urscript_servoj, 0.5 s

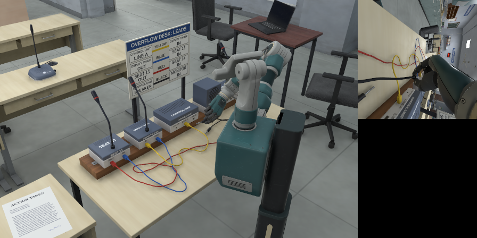R joints 13 117 -64 99 5 60 -7, 327 -455 136, 66 16 -74, -25 97 -2, 0, tips 11 39 123, 23 57 126, 7 45 63, -10 42 56, -22 42 51. Torso joints 649. Base. Camera -131 993 1128, 32 -77 -55, -92 -39 0
servoj([0.2353, 2.0387, -1.1170, 1.7291, 0.0881, 1.0518, -0.1236])
rq_move(255)
set_thumb([0.011, 0.039, 0.123])
set_index([0.023, 0.057, 0.126])
set_middle([0.007, 0.045, 0.063])
set_ring([-0.010, 0.042, 0.056])
set_little([-0.022, 0.042, 0.051])
set_torso([0.649])
set_base([0.000, 0.000, 0.0000])

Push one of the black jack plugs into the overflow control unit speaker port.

servoj([0.3772, 2.0916, -1.2129, 2.0507, 0.3493, 0.5657, -0.1064])
rq_move(254)
set_thumb([0.021, 0.056, 0.116])
set_index([0.019, 0.039, 0.117])
set_ring([-0.011, 0.043, 0.056])
set_little([-0.021, 0.041, 0.052])
